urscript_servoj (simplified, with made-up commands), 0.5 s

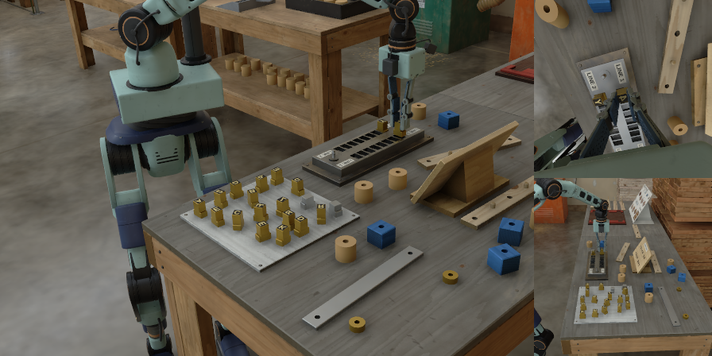R joints -53 55 13 66 -13 60 -44, 347 548 72, 0 0 -100, 93 36 0, 19. Torso joints 399. Base. Camera 1637 -174 704, -85 24 -47, 31 95 -7
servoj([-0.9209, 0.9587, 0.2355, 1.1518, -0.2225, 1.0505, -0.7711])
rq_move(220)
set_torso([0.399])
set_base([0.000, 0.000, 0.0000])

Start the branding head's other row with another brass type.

servoj([-0.9214, 0.9712, 0.2334, 1.1606, -0.2255, 1.0291, -0.7685])
rq_move(234)
set_base([0.000, 0.000, -0.0001])
